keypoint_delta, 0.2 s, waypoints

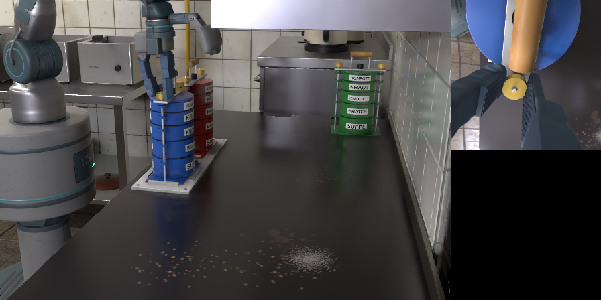R -143 268 1235, 6 100 -2, 93 -7 -36, 23. Base. Camera 505, 0 32 95, 100 0 0

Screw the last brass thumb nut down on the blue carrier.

R499499499521499492468502493 B500500500
